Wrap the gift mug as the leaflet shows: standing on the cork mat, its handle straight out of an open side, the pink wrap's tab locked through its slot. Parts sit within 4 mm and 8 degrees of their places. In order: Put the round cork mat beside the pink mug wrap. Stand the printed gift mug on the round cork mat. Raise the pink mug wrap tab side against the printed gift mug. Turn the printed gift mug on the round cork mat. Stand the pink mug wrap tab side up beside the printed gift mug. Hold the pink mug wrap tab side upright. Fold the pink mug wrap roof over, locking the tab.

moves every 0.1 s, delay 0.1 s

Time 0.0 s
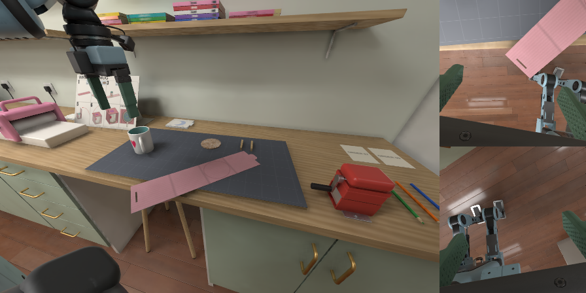C532 R596526232500600501587501451110e599489156 L439531337499600500587501451110e387499285

hold
R500497500e506502501 L500497500
R500489499e513501503 L500489499e499491499
R500481499e514495503 L500481499e499484499
R500476499e511489504 L500476500e500479499
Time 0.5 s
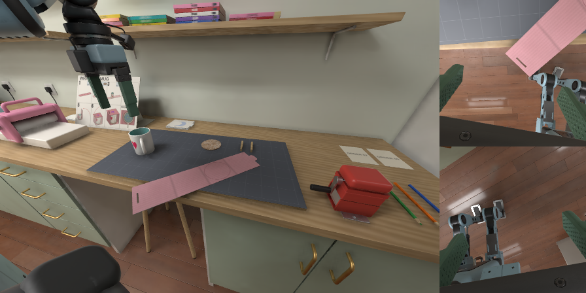C532 R596525232500600501587501451110e602492158 L439530337499600500587501451110e387500285

R500475500e508486504 L499475500e501477498
R500478501e506485503 L500478500500500500500e501479499
R500484501e506486502 L500483501e500481500
R501494501e505493502
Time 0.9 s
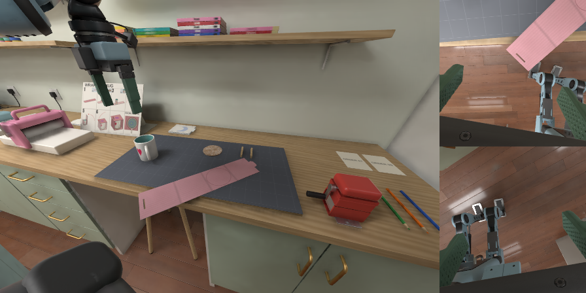C532 R597524235500600501587501451110e607495162 L441529339499600501587501451110e389500287

Re503499502 L501499501
hold
L500499500
hold
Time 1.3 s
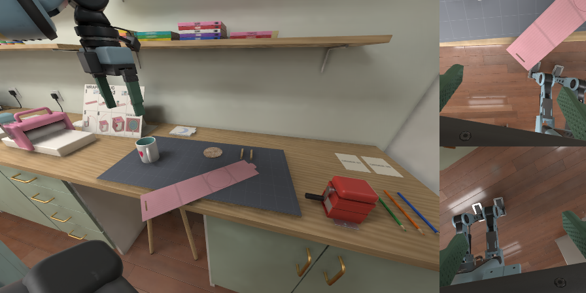C532 R598526235500600501587501451110e609496163 L441531340499600500587501451110e389499288

hold
B504497506
B511493518
B519487533
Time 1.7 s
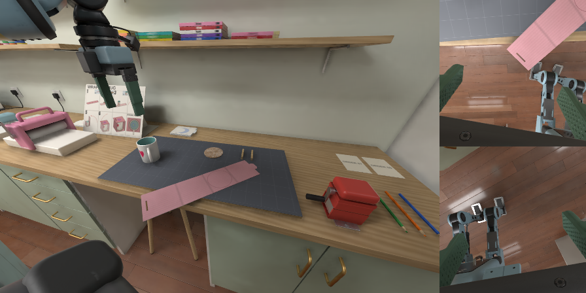C532 R598525235500600501587501451110e609496162 L441531340500600501587501451110e390499288

B528482546
B535478556
B540475565
B543474570
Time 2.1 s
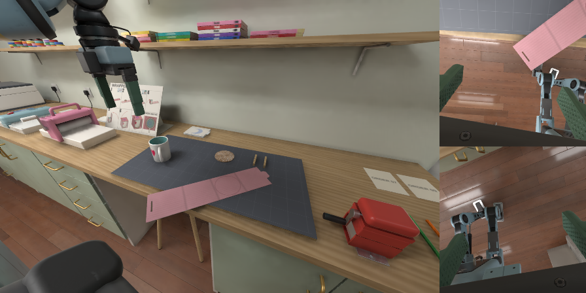C532 R598526235500600501587501451110e609496163 L441531340500600501587501451110e389499288

B546473575
B547472576
B546473574
B542475568
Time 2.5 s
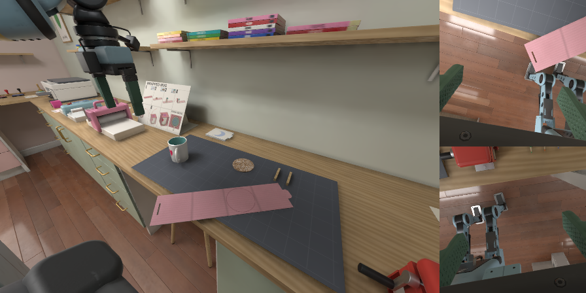C532 R598526235500600501587501451110e605496158 L441531340500600501587501451110e389499289

B536478559
B530481551
B523485539
B515490525
